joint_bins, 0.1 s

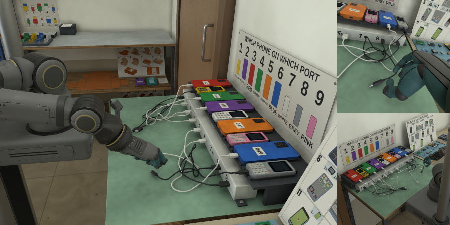R joints 134 80 86 133 101 -39 -145, 340 -216 63, 17 42 -89, 87 -49 -6, 10, tips 14 24 90, 15 55 92, 5 37 62. Torso joints 565. Base. Camera 297 -776 502, 14 88 -46, 99 -15 1

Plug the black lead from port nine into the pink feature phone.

127 127 127 126 132 129 146 31 128 128 128 128 128 128 128 128 128 128 128 128 128
